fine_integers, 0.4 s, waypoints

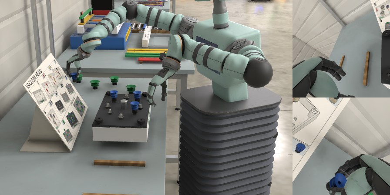R 626 -330 136, 1 0 -100, 67 -74 1, 21, tips 13 23 104, 20 57 105, 5 57 104. L 472 290 218, 0 0 -100, -91 -42 0, 43, tips 13 -11 104, 20 -67 105, 5 -67 105. Base. Camera 1005 1497 750, -35 -86 -37, -93 38 0
62635,-33015,13553,29273,11250,61,2097,1255,2342,10388,1984,5664,10475,523,5733,10448,47150,29031,21832,-26490,16833,69,4286,1252,-1150,10448,1993,-6668,10521,525,-6724,10521,0,0,0

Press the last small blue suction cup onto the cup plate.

61798,-24036,17064,29029,11991,-35,320,1407,3557,10042,1891,4947,10340,525,5058,10276,47208,29001,21813,-26400,16994,65,4304,1244,-1161,10449,1991,-6677,10519,522,-6771,10539,-2,-12,-3
